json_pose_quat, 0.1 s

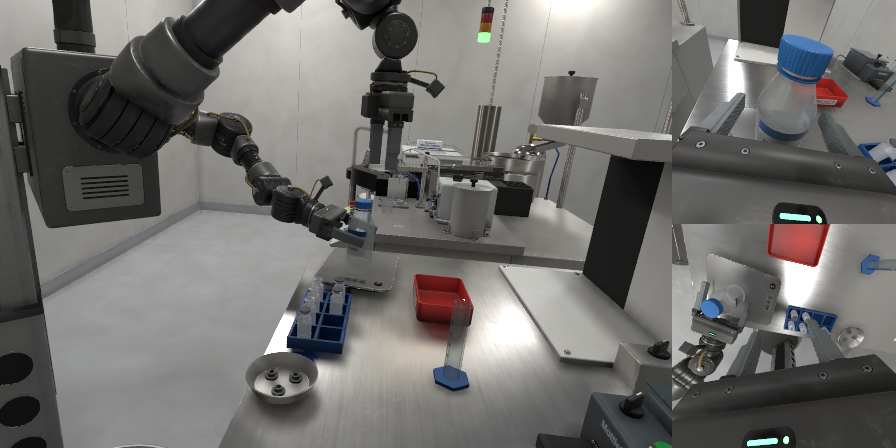R 468 -391 284, 0 0 -100, -34 -94 0, 62. L 556 -269 89, 50 -84 -22, -86 -52 0, 100. Camera -88 -947 387, 61 74 -28, 78 -62 6
{"right": {"position": [0.468, -0.391, 0.284], "rotation": [0.000, -0.985, 0.175, 0.002], "gripper": 0.062}, "left": {"position": [0.556, -0.269, 0.089], "rotation": [0.307, 0.679, -0.384, 0.545], "gripper": 0.100}}

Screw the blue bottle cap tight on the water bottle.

{"left": {"position": [0.543, -0.246, 0.096]}}
